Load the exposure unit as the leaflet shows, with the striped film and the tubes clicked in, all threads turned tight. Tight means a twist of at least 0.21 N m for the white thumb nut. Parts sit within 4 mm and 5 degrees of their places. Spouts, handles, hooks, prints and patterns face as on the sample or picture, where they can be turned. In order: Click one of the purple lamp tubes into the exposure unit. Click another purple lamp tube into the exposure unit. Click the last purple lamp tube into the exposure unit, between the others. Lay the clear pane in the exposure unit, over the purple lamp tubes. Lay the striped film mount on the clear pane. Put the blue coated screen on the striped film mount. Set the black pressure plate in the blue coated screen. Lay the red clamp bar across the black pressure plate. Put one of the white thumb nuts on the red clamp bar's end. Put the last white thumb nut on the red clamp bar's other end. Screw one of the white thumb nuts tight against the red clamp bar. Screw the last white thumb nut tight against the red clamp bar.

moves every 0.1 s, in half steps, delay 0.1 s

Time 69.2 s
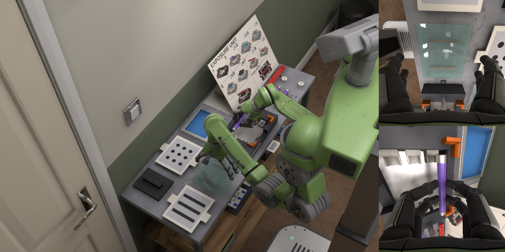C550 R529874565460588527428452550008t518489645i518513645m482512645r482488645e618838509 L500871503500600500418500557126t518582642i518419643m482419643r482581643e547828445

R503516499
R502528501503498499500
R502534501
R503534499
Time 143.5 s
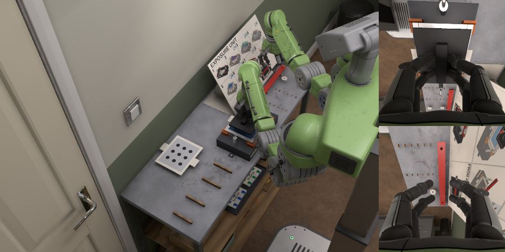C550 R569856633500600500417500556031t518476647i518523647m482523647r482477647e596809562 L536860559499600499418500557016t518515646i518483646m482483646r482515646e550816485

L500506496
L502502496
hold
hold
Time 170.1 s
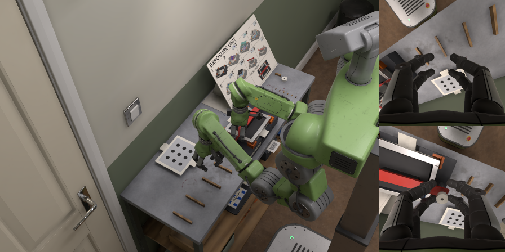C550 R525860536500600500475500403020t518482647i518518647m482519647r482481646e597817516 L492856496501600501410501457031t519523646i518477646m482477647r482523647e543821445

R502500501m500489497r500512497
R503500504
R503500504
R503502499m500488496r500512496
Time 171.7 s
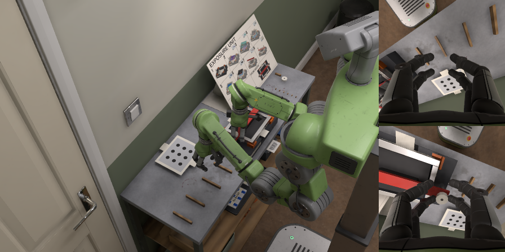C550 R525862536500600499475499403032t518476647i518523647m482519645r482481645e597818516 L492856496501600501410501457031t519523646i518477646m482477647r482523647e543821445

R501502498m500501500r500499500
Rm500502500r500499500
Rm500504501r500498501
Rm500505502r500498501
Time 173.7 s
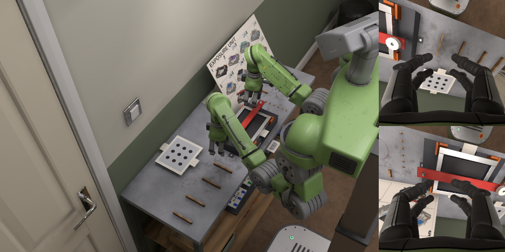C550 R545854580500600499462499407036t518474647i518526647m482526646r482474646e598812529 L506854516500600500483500401036t519526646i518474646m482474647r482526647e544819456

R560524593502510501500 L538496553500424500500
R561526591503510499500 L538496553501424498500
R562528590503510499500 L537498550503424499500
R566530587503508499500 L536498549502424501500
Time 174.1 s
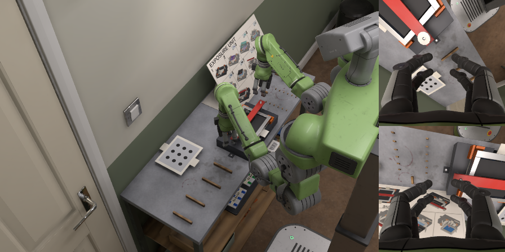C550 R556859598500600498457498410036t518474647i518526647m482526646r482474646e599813536 L512853526500600500530500405036t519526646i518474646m482474647r482526647e544818461

R567530585503508499500 L535498547500428500500
R569532582503510499500 L531500540501438498500
R569534580502510501500 L524502532503448499500e503498524
R572536579502508501500 L516504522503462499500e504494513
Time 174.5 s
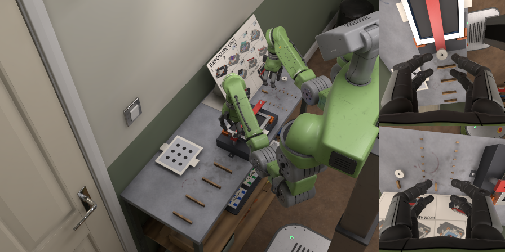C550 R573867619500600498450499413036t518474647i518526647m482526646r482474646e601814550 L520854537500600500576499435036t519526646i518474646m482474647r482526647e545818470

R571536576503508499500 L513504513502476501500
R565534566503508499500 L508502506500486500500
R553530554503506499500 L504502502500490500500
R539524538503504499500 L503504499
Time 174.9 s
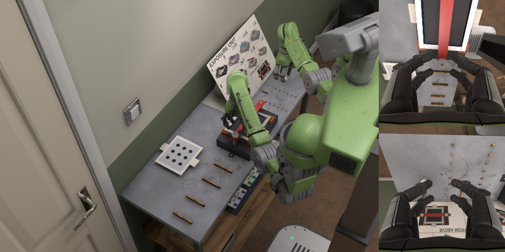C550 R587875635499600498445498416036t518474647i518526647m482526646r482474646e605813561 L522855541500600500586500449036t519526646i518474646m482474647r482526647e546818472

R526516524503504499500 L501502498502498501500
R516510513
R509506505
R504504500
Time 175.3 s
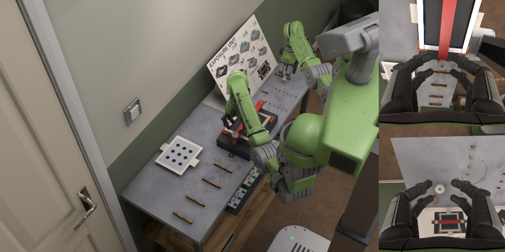C550 R592878640500600499444499417036t518474647i518526647m482526646r482474646e606813564 L523855541500600500587500451036t519526646i518474646m482474647r482526647e546819472

R502502501
hold
L501500498
hold
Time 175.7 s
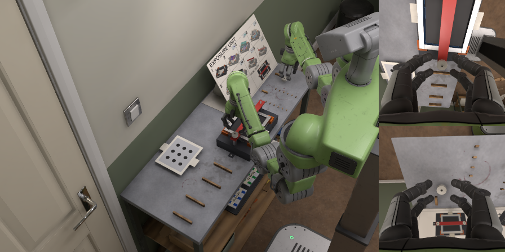C550 R593879641500600499444499417036t518474647i518526647m482526646r482474646e606813565 L523855541500600500587500451036t519526646i518474646m482474647r482526647e546819472

hold
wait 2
R500496496
R498496495
hold
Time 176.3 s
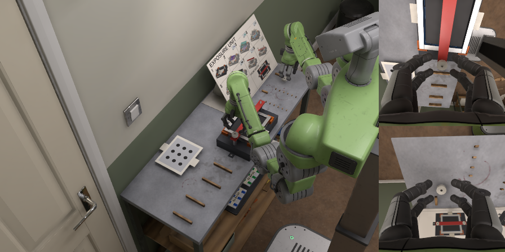C550 R592879640500600499444499417036t518474647i518526647m482526646r482474646e606813564 L523855541500600500587500451036t519526646i518474646m482474647r482526647e546819472

hold
hold
R501508498502500501500 L502508496
R500520500 L502518496500498500500
R500532500 L504526497
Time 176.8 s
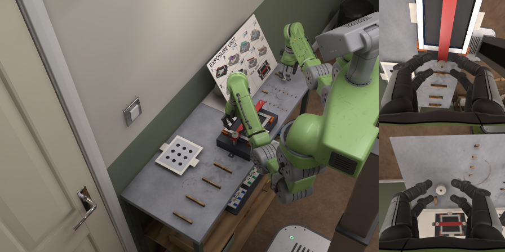C550 R592881640500600500444500417036t518474647i518526647m482526646r482474646e606814564 L523857541500600500587500451036t519526646i518474646m482474647r482526647e546820472

R498536499 L501530498
R500534496 L501526498
R501522498 L502518496501500498500
R502510496 L502510496
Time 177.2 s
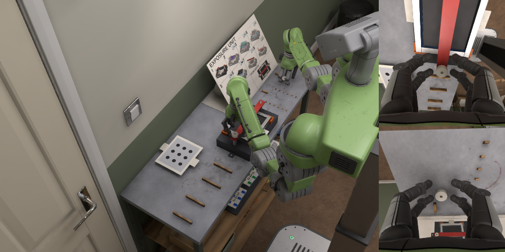C550 R592888641500600500444499417036t518474647i518526647m482526646r482474646e606816565 L523863541500600500587500451036t519526646i518474646m482474647r482526647e546823471

L500502496
hold
hold
Rt500503500i500497500m500498500r500503500
Rt500505500i500495500m500496500r500505500
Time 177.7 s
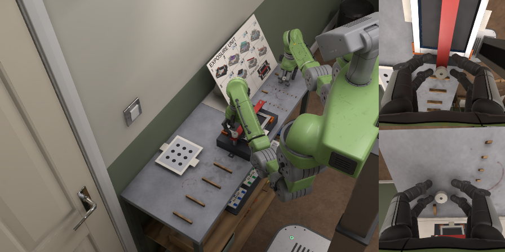C550 R592889640500600500444500417036t518474647i518526647m482526646r482474646e606816565 L523863541501600500587499451036t519526646i518474646m482474647r482526647e546824471

Ri500495500m500496500
Rt500505500i500495500m500496500r500505500
Ri500496500m500496500r500504500
Rt500501500i500498500m500499500r500501500
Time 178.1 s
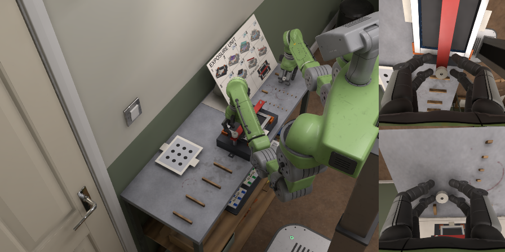C550 R592889641500600500444500417026t518479646i518521647m482522646r482479646e606816565 L523863541501600500587499451036t519526646i518474646m482474647r482526647e546824471

Rt500509497i500486495m500486496r500514495
Rt500518492i500473487m500473488r500528487
R499496497t500523488i500468482m500465482r500535481
R500488496502498501500t500492503i500511504m500499500r500500501
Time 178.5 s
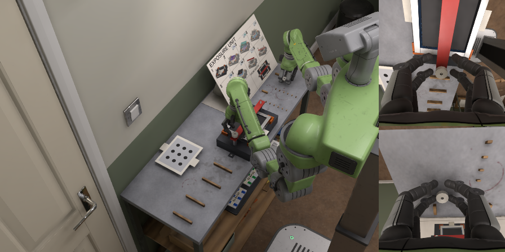C550 R592889641500600500444500417000t518492642i518504640m482519646r482482645e606816565 L523863541501600500587499451036t519526646i518474646m482474647r482526647e546824471

R497478492502494501500i500515507m500499501
R492466485500480500500i500515506
R483458476501464498500m500497500
R473452464500444500500i500502501r500502500
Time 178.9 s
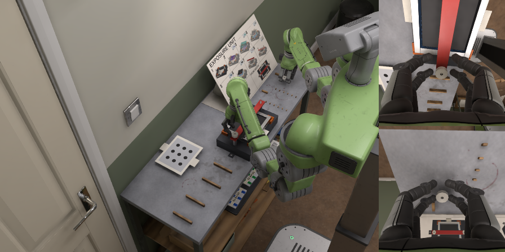C550 R591884639499600500452500412019t518482646i518517646m482520647r482480647e606816562 L523863541501600500587499451036t519526646i518474646m482474647r482526647e546824471

R467452454500430500500m500496500
R463454450500424500500r500503499
R461458449500420500500m500496499r500504499
R463462450498420499500m500496499e489480468 Le499502502
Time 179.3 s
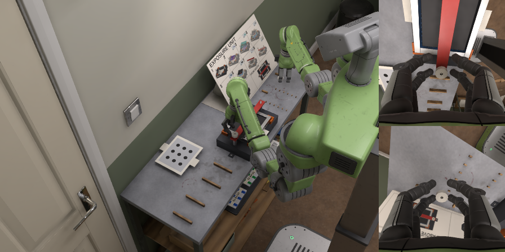C550 R584874630499600501501501400020t518482646i518518647m482520648r482480647e604815553 L523863541501600500587499451036t519526646i518474646m482474647r482526647e546824471

R463466450498420499500m500495498r500505499e491478469 Le499504502
R463468450498420499500
R461470449500418500500r500505498
R462470447500418500500m500495498r500506498
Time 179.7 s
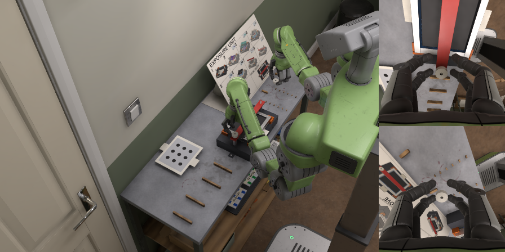C550 R576868620500600501556501417020t518482646i518518647m482519647r482480648e602811546 L523863541501600500587500451036t519526646i518474646m482474647r482526647e546824471

R464470448500420500500
R463472450498420499500r500506498
R463476450498420499500
R461478449500420500500m500494498r500507498e494498477
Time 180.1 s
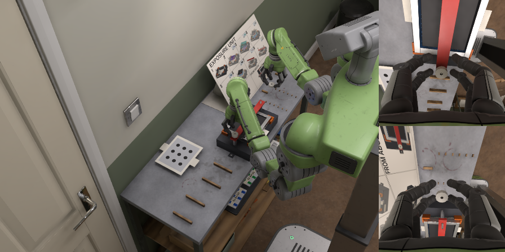C550 R567862609500600501593500463020t518482646i518518647m482519647r482480647e601808539 L523863541501600500587499451036t519526646i518474646m482474647r482526647e546824471

R463478450500420500500e494506477
R463478450500420500500r500507498e494506481
R463480450500420500500e493504483
R461484449498420499500m500493498r500508498e493506483
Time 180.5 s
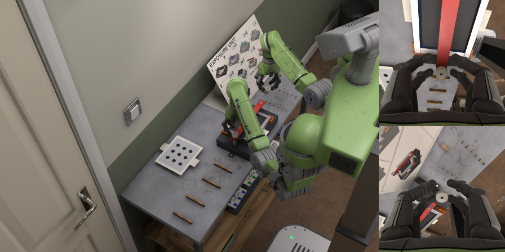C550 R559858599500600501598500520020t518482646i518518647m482519647r482481647e600809534 L523863541501600500587499451036t519526646i518474646m482474647r482526647e546825471

R463486450498422499500e492508485 Le500492500
R467492454500430500500r500508497
R472496461499440502500
R481502470498454499500m500492498r500508497
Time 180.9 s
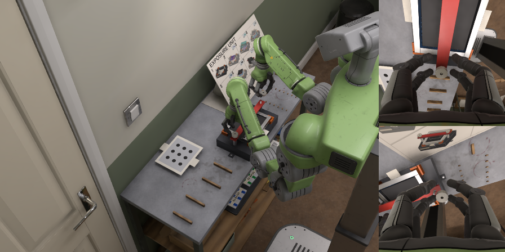C550 R552856590500600501573499568020t518482646i518518647m482519647r482481647e599809530 L523863541501600500587499451036t519526646i518474646m482474647r482526647e546824471

R486504479500470500500
R491506487500482500500
R496506491500490500500m500491497r500508498
R500504496
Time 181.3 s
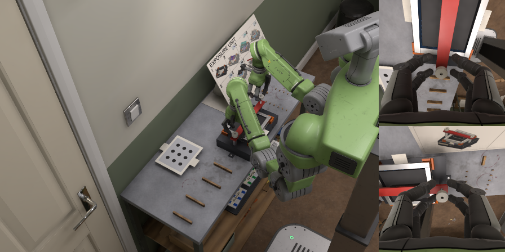C550 R549857586500600501558499581020t518482646i518518647m482519647r482481647e599809529 L523863541501600500587499451036t519526646i518474646m482474647r482526647e546824471

R499504497499498502500r500509498
Rm500491497r500509497
R502498496
hold
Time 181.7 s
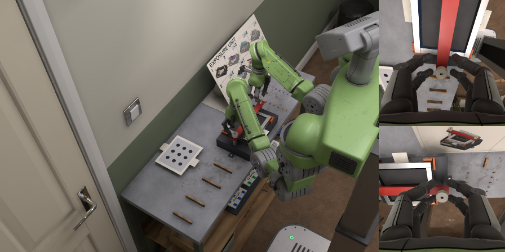C550 R548858586499600500556500583020t518482646i518518647m482519647r482481647e599810529 L523863541501600500587500451036t519526646i518474646m482474647r482526647e546824471

Rr500509497
Rm500490497
Rr500510497
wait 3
Rm500489496
Lt500499500i500502500m500502500r500498500
R502504496501500498500 Lt500496500i500505500m500505500r500495500
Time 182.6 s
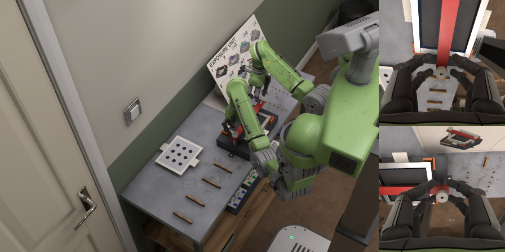C550 R549858586499600500557500582020t518482646i518518647m482519647r482481647e599810529 L523863541501600500587499451036t519526646i518474646m482474647r482526647e546824471

R504508496 Lr500495500
R504510496r500511496 Lt500496500i500505500m500505500r500495500
R502508496 Lt500496500i500505500m500505500r500496500
R503504499
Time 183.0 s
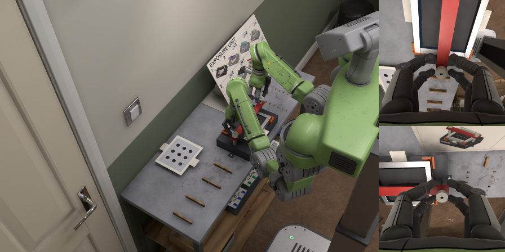C550 R549860586500600500556500583020t518482646i518518647m482519647r482481647e600811528 L523863541501600500587500451026t519521646i518479646m482479647r482521647e546824471

R502500501 Lt500492497i500513495m500514495r500486495
Rm500489497 Lt500480491i500530485m500532484r500468484
R500500496r500512496 Lt500473485i500538475m500543473r500457473
R499500493 Lt500483491i500524485m500538478r500463478
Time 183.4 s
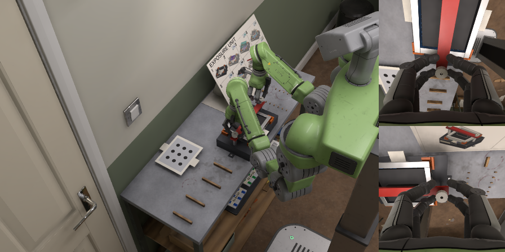C550 R549860586500600500557500582020t518482646i518518647m482518646r482481647e600811529 L523864541501600500587499451000t519508642i518497640m482481646r482518646e546824471

R497500492 Lt500510505i500483508m500500501r500501501
R500500496r500512496 Lt500511505
R501502498m500488496r500512496 Li500483507
R502504501 Li500492502m500502500
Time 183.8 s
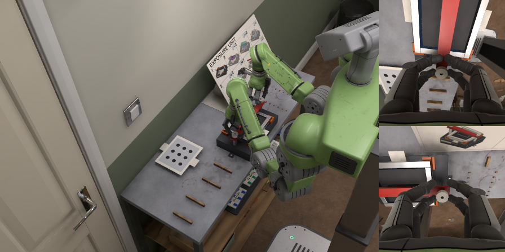C550 R549860585500600500557500582020t518482646i518518647m482519647r482482647e600811528 L523863541501600500587500451015t519516646i518486646m482480647r482519647e546824471

R500504500
R501504498 Lm500504499r500498500
hold
Rm500487495 Lt500499500i500501500
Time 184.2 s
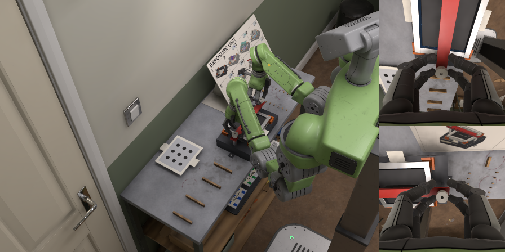C550 R549862586500600500557500582020t518482646i518518647m482519647r482482647e600812528 L523863541501600500587500451022t519519646i518481646m482480647r482520647e546824471

Lm500505498r500497499
hold
hold
Lm500505498r500497499
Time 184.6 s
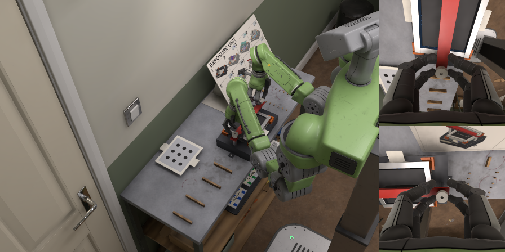C550 R549862586500600500557500582020t518482646i518518647m482518647r482481647e600812528 L523863541501600500587500451020t519518646i518482646m482480647r482519647e546824471

Rr500513496 L501500498m500506499
Lr500496499
hold
L502500496m500506498
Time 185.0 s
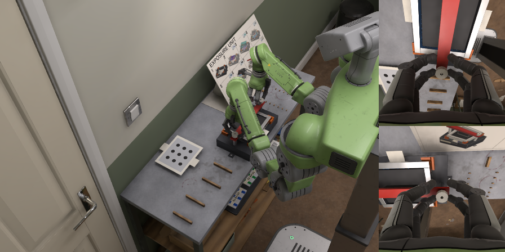C550 R549862586500600500557500582020t518482646i518518647m482518647r482481647e600812528 L523863541501600500587500451020t519518646i518482646m482481647r482519647e546824471

Lm500507498
Rm500487495
R498504499 Lr500495498
R497506501r500514495
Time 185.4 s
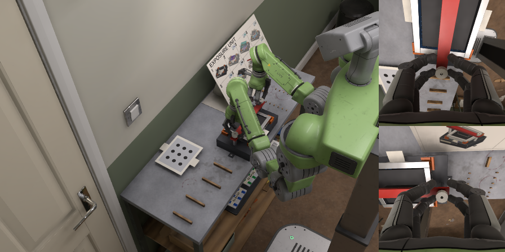C550 R549862586500600500557500582020t518482646i518518647m482518646r482481647e600812529 L523863541501600500587500451020t519518646i518482646m482481647r482519647e546824471

R498504499 Lm500508497
R500504500500510500500 L502500496500510500500
R501504503500532500500m500487496 L504500496500532500500m500509497
R504500506502562501500 L508500493500562500500
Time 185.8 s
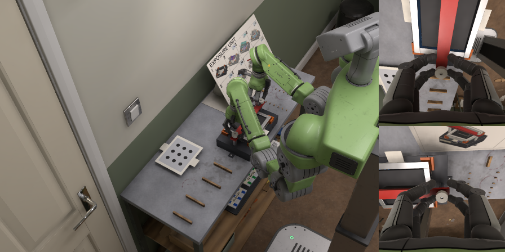C550 R549863586501600500561500579020t518482646i518518647m482518646r482481647e599812529 L523863541500600500584500446020t519518646i518482646m482480647r482519646e546824471

R509500509502594501500 L511500488500594500500m500509497r500495499
R515500510502616501500r500514495 L511500483500614500500m500510497
R517500506502624501500 L507500481500622500500
R519500503502626501500r500515495 L504500479500622500500
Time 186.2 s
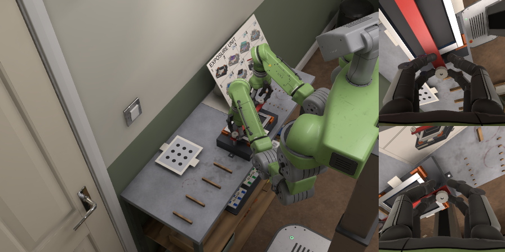C550 R551863587500600500598500522020t518482646i518518647m482519646r482481647e600816529 L525864538500600500530500405020t519518646i518482646m482480647r482519647e548822467

R519500498500626500500 L499500479500622500500
R519500494500624500500 L494498481500622500500m500510497r500494498
R518500491501624498500m500486496 L491498482500624500500
R515502488501626498500 L488500485500624500500r500493498e497478487
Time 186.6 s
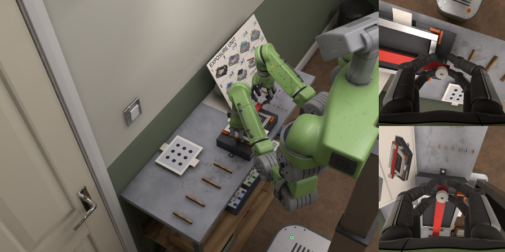C550 R554863587500600500585500447020t518482646i518518647m482519647r482482646e601820529 L525864535501600500454500411020t519518646i518482646m482481647r482519647e548820464

R513502484501626498500 L486500488500624500500m500510497e496474489
R509502482500624500500m500485495 L484498492502624501500e496474494
R505502480500624500500 L482498495502622501500r500492498
R501502480500626500500 L482498500502622501500
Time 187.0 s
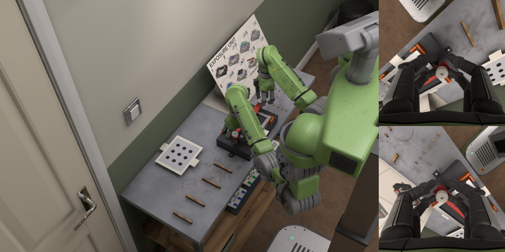C550 R556863583500600500500500400020t518482646i518518647m482519647r482481647e603826526 L521864533501600500400501492020t519518646i518482646m482482647r482520647e547814462

R496502480500626500500 L484498505500622500500
R494500481500624500500 L487498509502622501500m500511497r500492498
R490500484498624499500 L489498512502624501500r500491498
R487502487498624499500 L493498514502624501500
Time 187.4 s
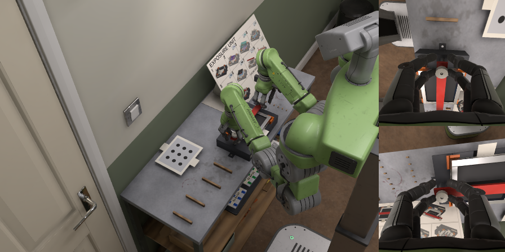C550 R555863580500600501422501438020t518482646i518518647m482518647r482481647e602828526 L517864534501600500431501572020t519518646i518482646m482481647r482519647e546810463

R485502490500624500500r500516494 L496498516502622501500
R484500492499624502500 L500498518502624501500
R484500496499626502500 L504498518502624501500r500491497
R484500501499624502500 L510498516502622501500
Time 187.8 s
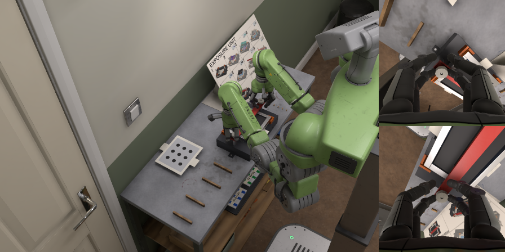C550 R551863580500600501402500522020t518482646i518518647m482518647r482481647e600828527 L516864538501600500514500599020t519518646i518482646m482481647r482519647e545805467

R484500505500624500500 L513500513502622501500m500512496r500491497
R487500509500626500500r500516494 L517500511500624500500
R490500511501626503500 L519498507500624500500m500513496
R492500512501612503500r500517494 L518500505501610498500e504494504
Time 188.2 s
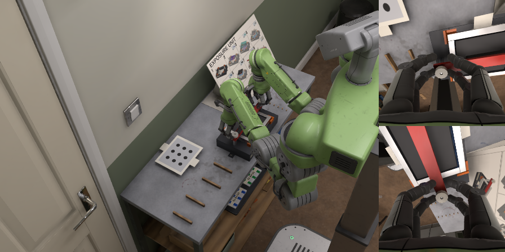C550 R549863581501600500447500585020t518482646i518518647m482518647r482481647e598828529 L518864541500600500580500560020t519518646i518482646m482481647r482518647e545802468

R495500509499586502500 L515500501501586498500e504506502
R497500505500556500500m500486495 L510498498501556498500m500513495r500491497e502506501
R497500501502528501500 L505498498500526500500m500514495
Re503476495
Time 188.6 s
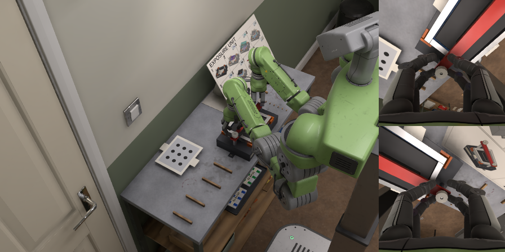C550 R548863584501600500510500600020t518482646i518518647m482518647r482481647e597828531 L521864542500600500600500498020t519518646i518482646m482481647r482518647e546802469

Rr500518494e503476495
Re502474496 Lm500514495
hold
Rr500518493
Rt500495500i500506500m500492496r500513494 Lt500506500i500494500m500509495r500496497
Rt500492500i500508500m500496496r500509495 Lt500508500i500492500m500505495r500500497
Rm500497496r500507495 Lm500504495r500501497
